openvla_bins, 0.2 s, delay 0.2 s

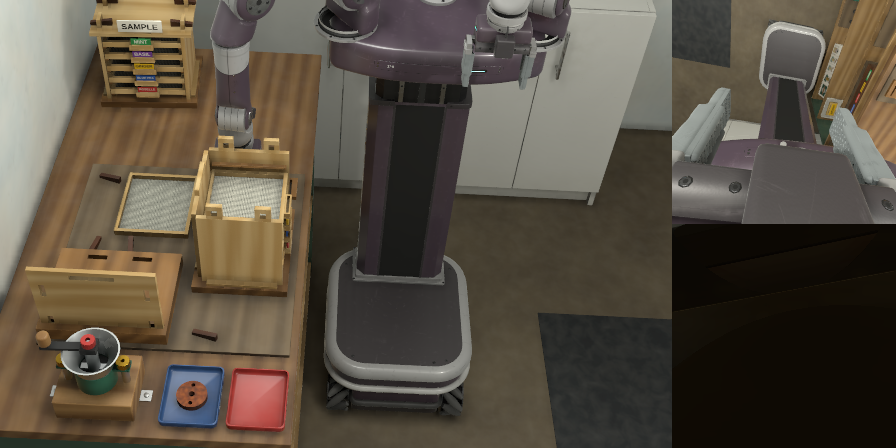R -208 -94 2044, -2 55 83, -100 -5 1, 20. L 290 -267 1712, -3 69 72, -100 -5 0, 94. Base. Camera 1457, 3 -69 -72

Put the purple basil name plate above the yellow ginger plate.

128 129 128 128 128 128 1 128 128 128 128 128 128 255 128 128 128
